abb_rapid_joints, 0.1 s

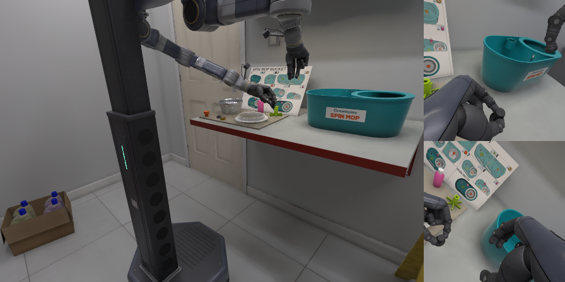R joints 88 88 -93 110 76 -52 19, 456 -357 1111, 0 0 -100, 99 12 0, 45, tips 15 17 124, 24 77 126, 7 77 125, -10 40 66, -22 39 60. L joints -2 65 -106 65 14 -11 127, 472 -257 989, -24 -75 -62, -95 31 -2, 4, tips 15 -34 124, 16 -60 125, 7 -45 63, -10 -43 56, -22 -42 50. Torso joints 720. Base. Camera -494 -782 1203, 67 66 -35, 68 -73 -6
T_ROB_R: MoveAbsJ [88.3,87.9,-93.1,109.8,75.6,-51.9,18.9], vmax, fine, tool0;
T_ROB_R: g_MoveTo 45.2;
T_ROB_R: Set_thumb [15.0,16.8,124.0];
T_ROB_R: Set_index [23.5,76.7,125.5];
T_ROB_R: Set_middle [6.6,77.3,125.5];
T_ROB_R: Set_ring [-9.6,40.0,65.7];
T_ROB_R: Set_little [-21.5,38.9,59.7];
T_ROB_L: MoveAbsJ [-2.4,65.2,-105.7,64.7,13.6,-10.5,127.4], vmax, fine, tool0;
T_ROB_L: g_MoveTo 4.1;
T_ROB_L: Set_thumb [15.0,-33.7,123.9];
T_ROB_L: Set_index [15.6,-60.1,124.9];
T_ROB_L: Set_middle [6.9,-45.4,63.3];
T_ROB_L: Set_ring [-9.8,-43.2,55.9];
T_ROB_L: Set_little [-22.3,-42.2,50.5];
Set_torso [720.0];
Set_base [0.0,0.0,0.0];

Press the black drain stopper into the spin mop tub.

T_ROB_R: MoveAbsJ [88.4,88.0,-93.1,110.2,75.3,-52.0,19.4], vmax, fine, tool0;
T_ROB_R: g_MoveTo 45.0;
T_ROB_R: Set_thumb [15.1,16.9,124.0];
T_ROB_R: Set_index [23.5,76.8,125.5];
T_ROB_R: Set_middle [6.4,76.8,125.2];
T_ROB_R: Set_ring [-9.7,39.9,65.6];
T_ROB_R: Set_little [-20.9,39.1,59.0];
T_ROB_L: MoveAbsJ [-2.0,65.1,-105.6,65.3,13.3,-10.7,127.3], vmax, fine, tool0;
T_ROB_L: g_MoveTo 0.0;
T_ROB_L: Set_thumb [16.5,-46.7,119.9];
T_ROB_L: Set_index [17.6,-46.3,120.0];
T_ROB_L: Set_middle [6.9,-45.4,63.2];
T_ROB_L: Set_ring [-10.0,-42.6,55.8];
T_ROB_L: Set_little [-22.0,-42.3,50.4];
Set_base [21.1,-35.5,1.9];
